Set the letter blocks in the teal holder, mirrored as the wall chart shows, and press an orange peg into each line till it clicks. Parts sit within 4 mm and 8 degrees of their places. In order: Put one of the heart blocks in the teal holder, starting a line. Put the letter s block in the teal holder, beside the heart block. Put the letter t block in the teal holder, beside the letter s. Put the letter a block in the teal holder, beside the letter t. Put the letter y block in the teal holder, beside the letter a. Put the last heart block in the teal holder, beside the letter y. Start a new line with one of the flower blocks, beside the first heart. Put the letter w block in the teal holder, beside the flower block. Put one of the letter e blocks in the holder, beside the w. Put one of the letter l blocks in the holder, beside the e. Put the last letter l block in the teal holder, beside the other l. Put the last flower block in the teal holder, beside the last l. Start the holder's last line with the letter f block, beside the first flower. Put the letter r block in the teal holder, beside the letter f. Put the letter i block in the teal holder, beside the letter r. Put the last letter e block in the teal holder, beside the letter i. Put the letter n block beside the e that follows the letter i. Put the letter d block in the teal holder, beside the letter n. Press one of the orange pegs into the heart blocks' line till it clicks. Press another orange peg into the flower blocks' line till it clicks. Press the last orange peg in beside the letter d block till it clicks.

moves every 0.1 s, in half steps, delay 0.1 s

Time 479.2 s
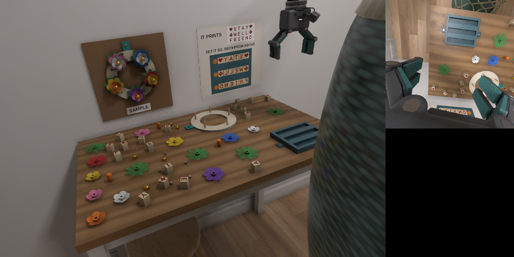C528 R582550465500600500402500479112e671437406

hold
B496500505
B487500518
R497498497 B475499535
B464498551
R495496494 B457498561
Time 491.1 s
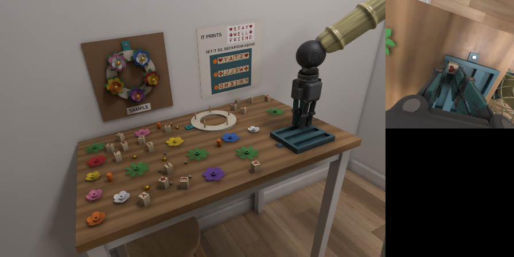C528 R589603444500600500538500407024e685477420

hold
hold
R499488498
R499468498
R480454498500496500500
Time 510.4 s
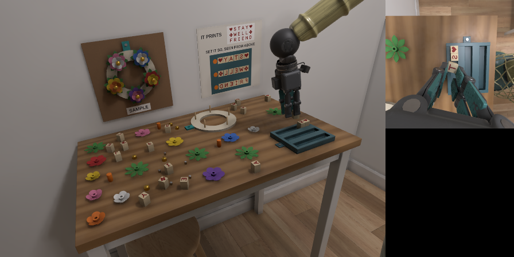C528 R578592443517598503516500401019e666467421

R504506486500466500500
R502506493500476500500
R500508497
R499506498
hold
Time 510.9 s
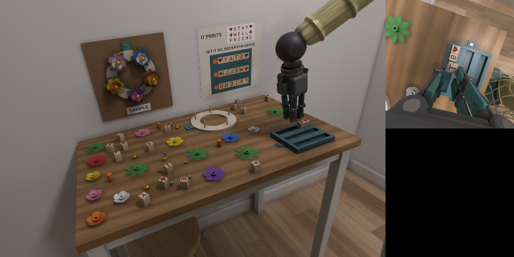C528 R579594440516598507538500407019e667468422

hold
hold
R499512498
R497526500
R497532500
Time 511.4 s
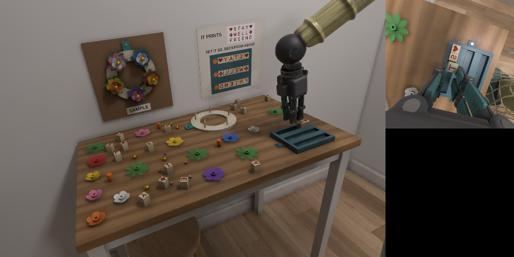C528 R579598440516598507537500407019e665469423

R499528498e490514513
R503522500e498514510
R504518502e501510507
R503514500
R500508500
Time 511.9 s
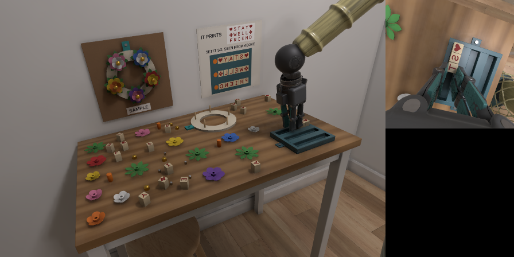C528 R579603440516598506537500407019e664472425

hold
hold
R500500500
hold
hold
hold
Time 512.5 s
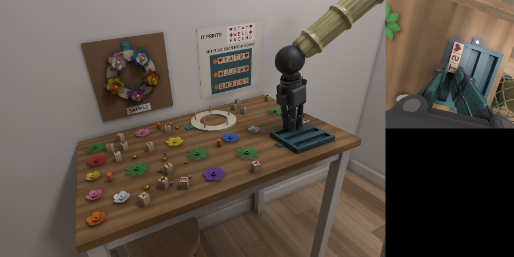C528 R579603440516598507537500407019e664472425

R499500498500500500512
hold
hold
hold
R500492500
R500472497500498500500
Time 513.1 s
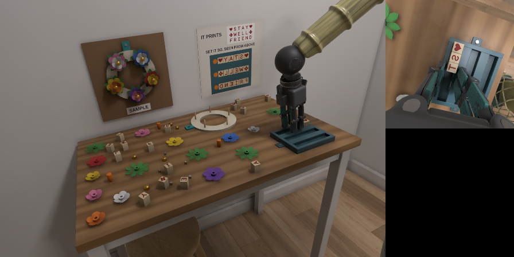C528 R579603440516598507538500407031e664471425

R491456486498490501500
R471452462498476501500e503482487
R447462437498464504500e481482493
R429480416497452505500e456482500
R421492402495442504500e438488507
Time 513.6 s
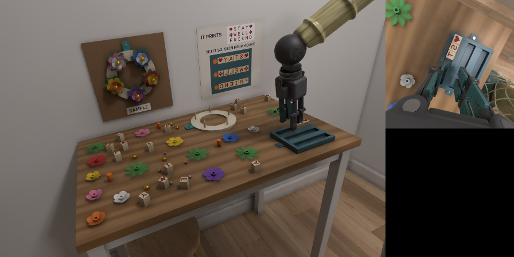C528 R571593430512599509556500417031e661466422

R420498398494434505500e434498511
R419500401492428506500e435502513
R423500402491426505500e433508514
R424502407490426503500e430514517
R431504414490426503500e436518517
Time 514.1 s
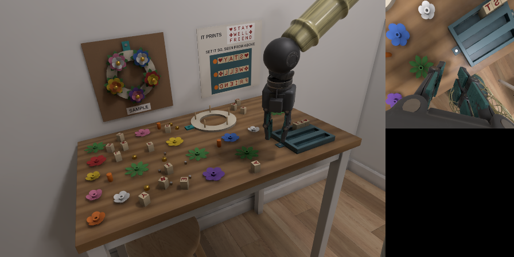C528 R550592404503600508594500467031e641466425

R441506427490430503500e443522516
R454510442491438502500e453526519
R467516460493446501500e463530518
R481520477493458501500
R493518488494470500500
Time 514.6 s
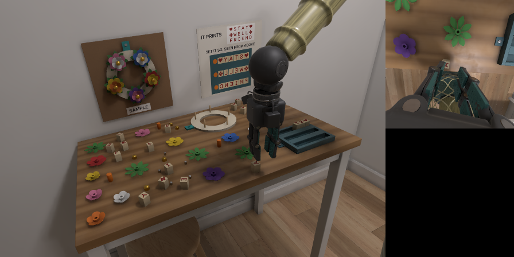C528 R538595388500600502597500524031e629472429

R499512496
R499508498
hold
hold
hold
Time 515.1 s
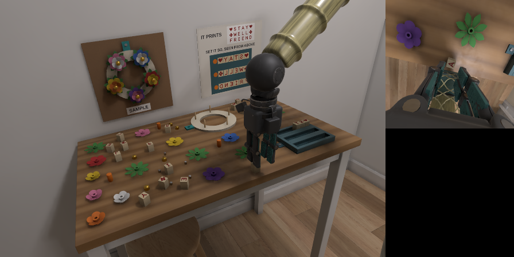C528 R537598387500600500594500533031e628474430

R497512500
R496524498500502500500
R496530498
R497528500e486518509
R500520500
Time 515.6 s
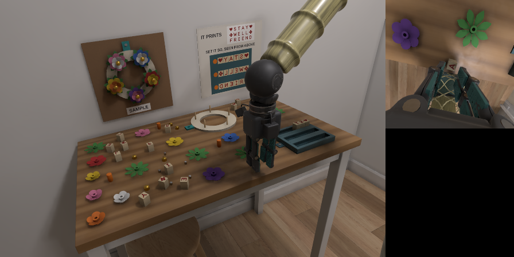C528 R536603387500600500595500532031e624476431

R500514500
hold
hold
hold
hold
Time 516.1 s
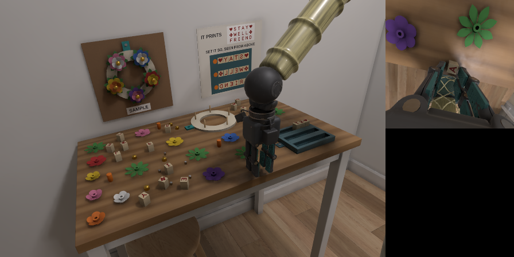C528 R536605387500600500595500532031e623477431

R500500500500500500480
hold
hold
hold
hold
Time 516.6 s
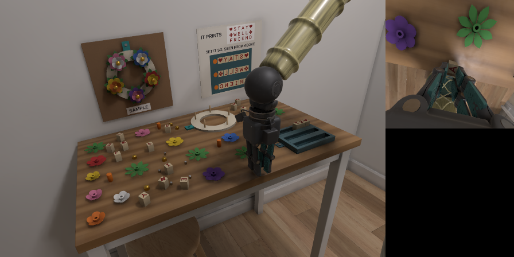C528 R536605387500600500595500532019e624478432

hold
R500490500
R500474500
R503454503500504500500
R509440511500510500500e545474488
R524442529500520500500e568480490
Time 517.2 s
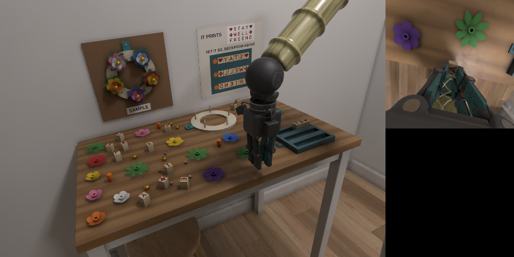C528 R537596388500600500596500529019e629473429

R548460554500534500500e590488492
R562478574500546500500e599498493
R567490583500554500500e597502492
R567498583500560497500e590506489
R565500584500566497500e583506487
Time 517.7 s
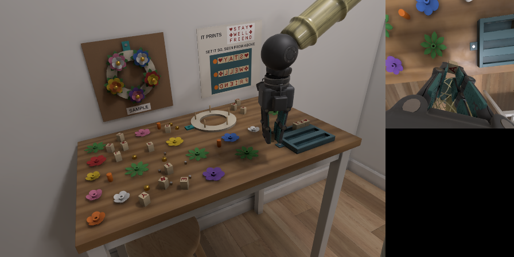C528 R553590407499600499599501486019e655473428

R563500585502568499500e578506484
R562500586502570499500e572506484
R557502580502568499500e562506484
R552502574502566499500e548504486
R544504562502562499500e534502487
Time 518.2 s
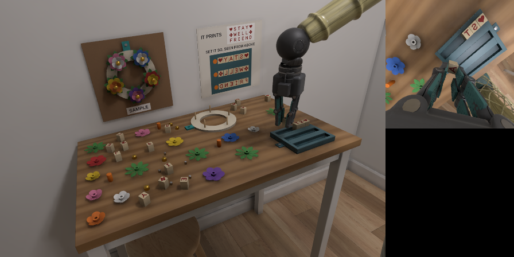C528 R569591429499600499571500430019e675475424

R534506550502556499500e524500491
R524508538502548499500e510500494
R513512525502538499500e502498499
R506512513502524499500
R502508506
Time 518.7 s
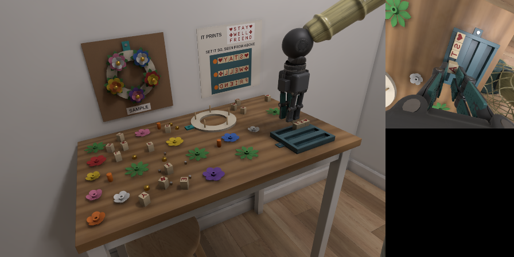C528 R575593438500600500539500408019e678475423

R500504500
hold
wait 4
R497500500
hold
hold
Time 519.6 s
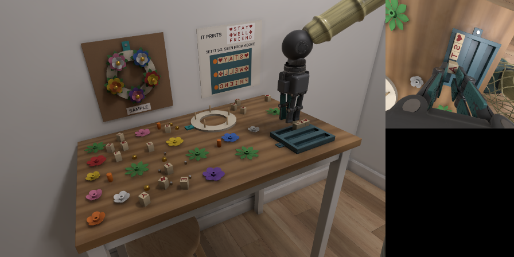C528 R575594438500600500538500408019e677475423

hold
R497512500
R496526498499500498500
R497532500
R500528500
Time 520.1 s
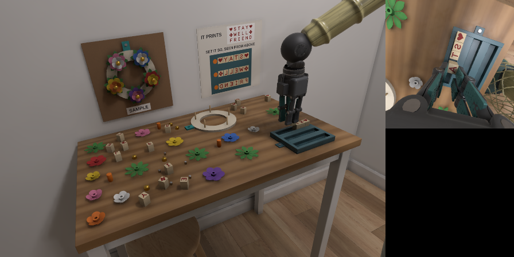C528 R574598438501600500538499408019e674476425

R503522500
R506518500e502512506
R503512500e504512505
R500508500
R500504500
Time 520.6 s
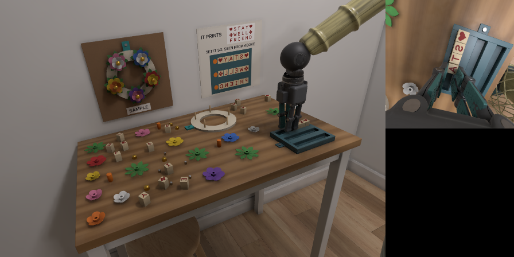C528 R575603438500600500538500408019e674479426

hold
hold
R500500500500500500512
hold
hold
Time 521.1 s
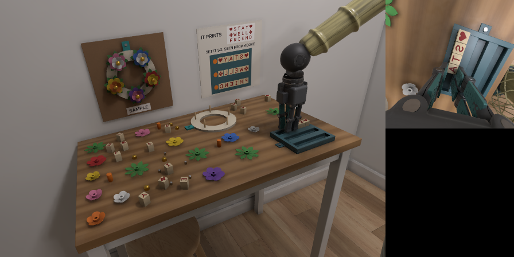C528 R575603438500600500538500408031e674479426

hold
R499500498e505510503
Re521530509
Re529546512
Re532550513
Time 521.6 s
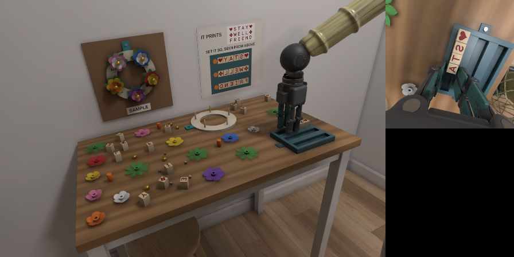C528 R575603438500600500538500408031e678484428

Re530550511
Re527548511
R500496500e525544508
R500480500501502502500e523522499
R495462497501504502500e512496493
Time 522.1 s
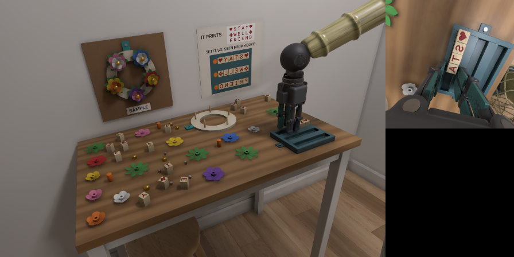C528 R575603438501600500538499408031e684495430

R470452483500514500500e480474498
R444458471499522498500e448464507
R417472460500532500500e415458514
R402486449500538500500e392458517
R396496444500546500500e381460516
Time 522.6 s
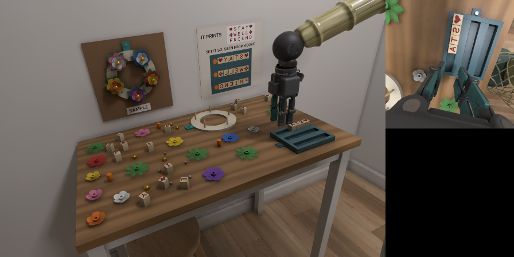C528 R559593430500600500515500401031e668486431

R394500445498550501500e378464511
R397500446498556501500e378466503
R398500447500560500500e378466498
R398500447501564502500e379468489
R398500447500566503500e381470482
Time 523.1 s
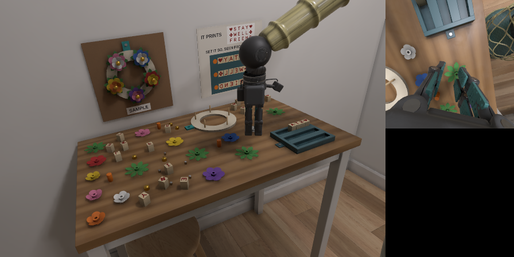C528 R531593416501600500463501407031e634476431

R401500447498568501500e383470476
R404500448498570501500e385470469
R404500445501572502500e387472462
R406500443501572502500e390474456
R407500445500572503500e394476451
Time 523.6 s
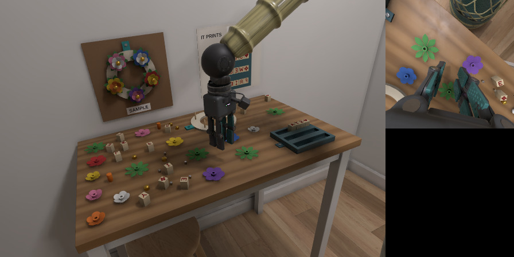C528 R507593402501600500417501444031e602468422

R408500444498570501500e396478444
R407498442500568500500e397480440
R406498441501566502500e401484434
R407500439501564502500e404488432
R412502438498560501500e410492430
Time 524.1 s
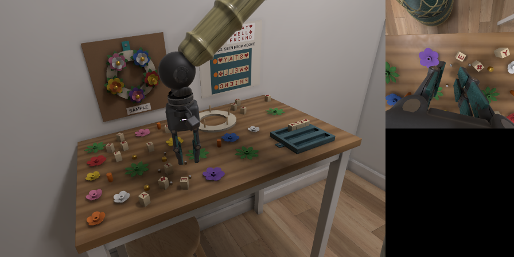C528 R482593386501600500400501505031e574464404

R418502443498556501500e419496435
R428504451501552502500e430500438
R443508459501546502500
R456512469500540503500
R473516481500532503500e473510483
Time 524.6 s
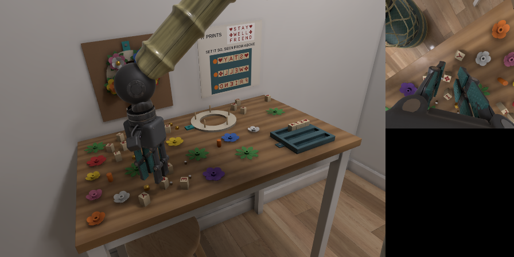C528 R462595372500600500416500554031e556464388

R488516489500524500500e485512497
R496514495500514500500e490508498
R499508498
hold
hold
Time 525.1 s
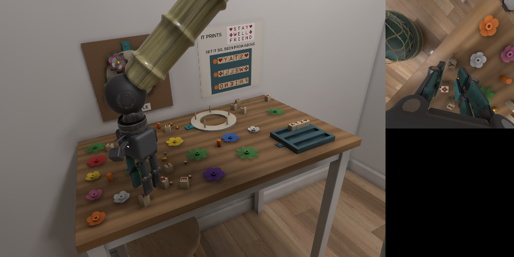C528 R460598370500600500423500564031e553466387

R500500500
hold
hold
R500508500500498500500
R499518498
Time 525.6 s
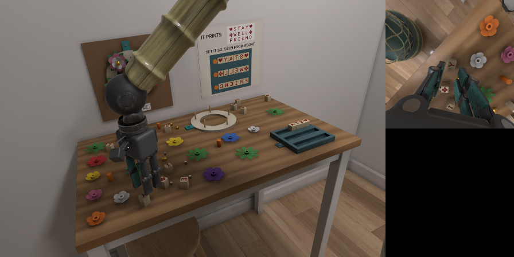C528 R460598371500600500423500564031e553466388

R499526498
R500528500
R500522500
R500514500
R500506500
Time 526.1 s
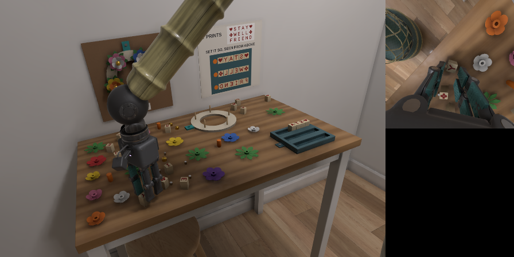C528 R460604371500600500422500563031e550469387

hold
hold
R500500500500500500480
hold
hold
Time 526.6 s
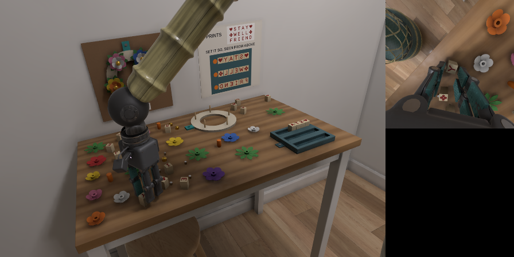C528 R460605371500600500422500563019e550469387

hold
R499496498
R499478498e512492505
R504456502500498500500e524480506
R522440513500490500500e543468517
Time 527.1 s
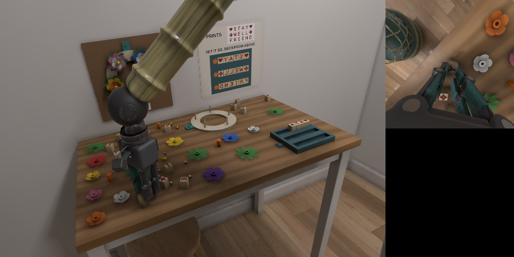C528 R460600371500600500422500563019e552467388

R542438528500480500500e561464530
R567456546500470500500e578472549
R591478562499462498500e594482565
R602492569499452498500e600494573
R603498570499444498500e604504574
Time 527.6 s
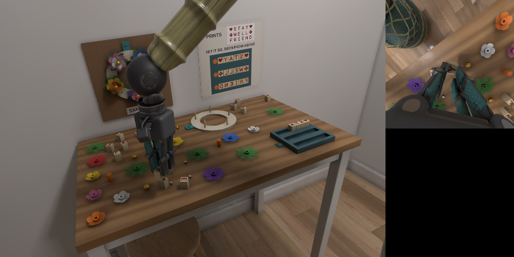C528 R479590384499600500407499536019e574460401

R602500569500438497500e607512575
R601502567502434499500e610518572
R599502566500430500500e612524568
R599500566499426498500e615528563
R598500564500422497500e617532556
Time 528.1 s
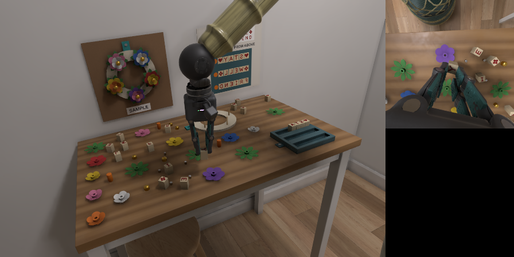C528 R506590402499600499403499474019e605465421

R598500561502420499500e621536548
R599500558502422499500e623538541
R600500557502422499500e624538532
R603500557502420499500e624538524
R604500556502422499500e626540517
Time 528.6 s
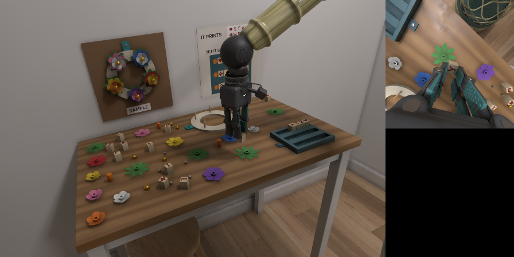C528 R533590418499600500446499416019e639476431

R604500556500426497500e628542510
R603500554500430497500e622542499
R598502551500434497500e614538493
R588502543502440499500e600536489
R574504535502446499500e585534489
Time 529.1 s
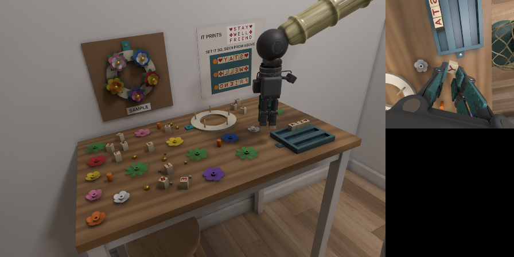C528 R558590431499600500502500400019e672487431

R559508526502454499500
R539512519500462497500
R523514509500470497500
R511512504
R503506500500494500500
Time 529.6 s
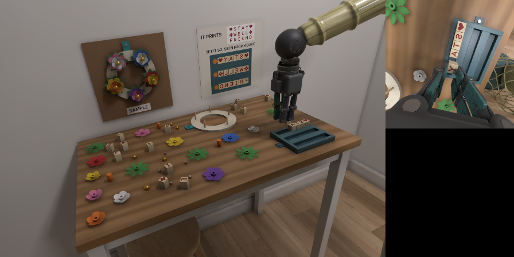C528 R570593436500600500537500407019e682492430

R499502498
R497500500500500500500
hold
hold
R499512498
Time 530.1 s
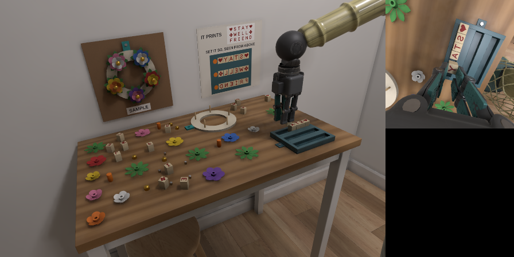C528 R570594436500600500538500407019e682492430

R497526497e494512508
R499532498e492516509
R500530500e495512507
R503522500e498510504
R504516502e503508503
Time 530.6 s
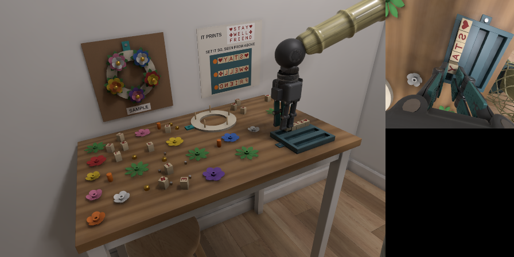C528 R570601436500600500538500407019e680495432

R504512502e501506502
R502510499e498504501
R499506498e498502501
Re498502501
R500502500500500500500
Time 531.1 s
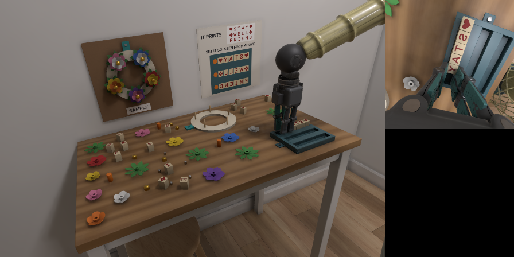C528 R570603436500600500538500407019e680496432

hold
R500502500500500500512
hold
hold
hold
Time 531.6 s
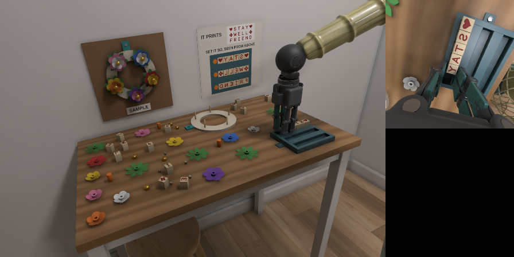C528 R570603437500600500538500407031e680496432

R499494498
R499478498
R500460506
R503450534
R506454566500498500500e515498493
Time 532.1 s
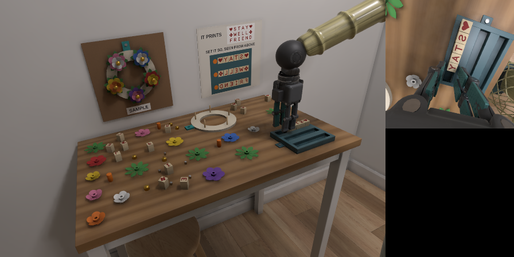C528 R571596439500600500538500407031e682494430

R507470599e508510501
R510488617500496500500e498514507
R509496626500496500500e488514510
R508500624500496500500e480516514
R509500626502496499500e474516516
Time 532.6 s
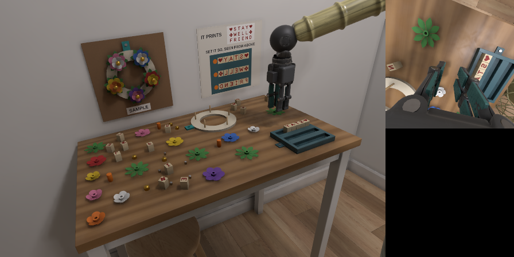C528 R573592467500600499541499409031e681497432

R510500624502494499500e467512517
R509500626503494500500e464518520
R508500621503496500500e460520521
R507502614503496500500e457518520
R507506601503496500500e456518519
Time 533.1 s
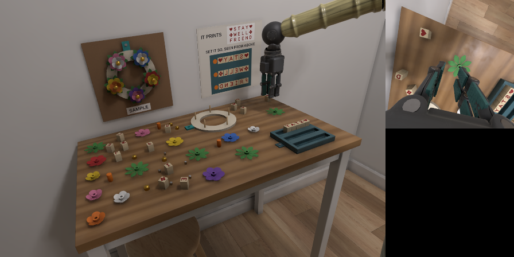C528 R575592500500600499545499411031e670502437

R507510583503496500500e462518517
R504514564503496500500e468518514
R501516541e478516511
R500518518
R500514506502498499500
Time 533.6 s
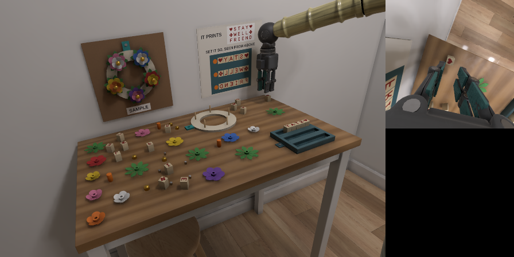C528 R576596518499600499547499412031e663507440

R500508500502498499500
hold
hold
hold
R500514500
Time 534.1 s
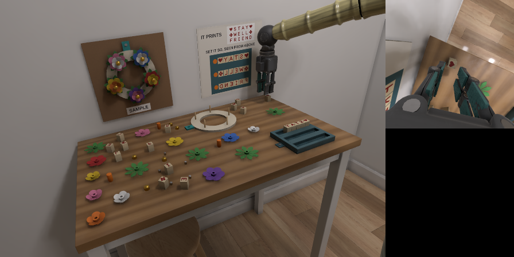C528 R577597518500600500548500412031e662507441

R502528499
R502532499
R499526498
R499520498
R499514498
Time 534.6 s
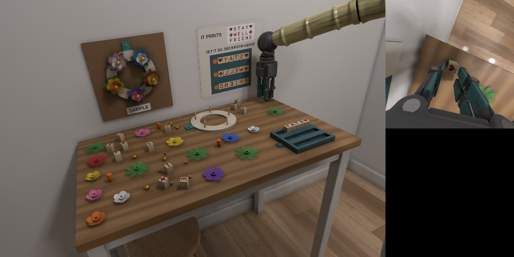C528 R577604518500600500548500412031e661509442

hold
hold
hold
R499498498500500500480
hold
hold
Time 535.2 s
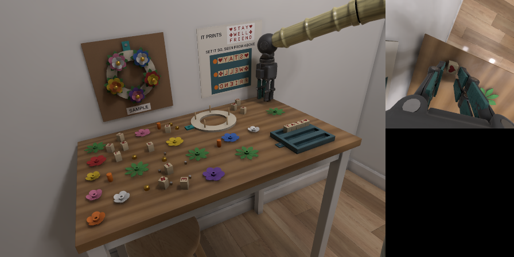C528 R577605518500600500548500412023e661510442

hold
R500496500
R500480500e506498498
R499460496e510488494
R496442483e517474489
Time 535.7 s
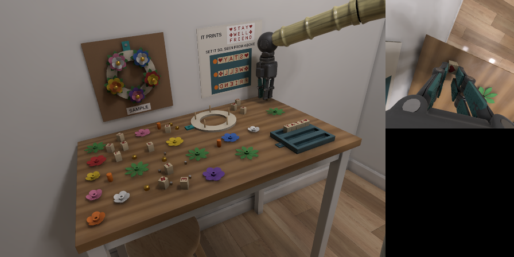C528 R577601518500600500548500412019e663509441

R493434464e524468485
R489448431500502500500
R486470399
R485486385499504498500
R483494384e537482482
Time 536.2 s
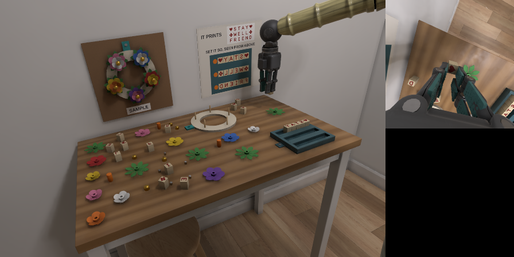C528 R574590498500600501547501412019e672499436

R482500382497504500500e534488485
R482502382497504500500e527486485
R481500380497506500500e518484487
R482498382e514484488
R483498384498504501500e509482489
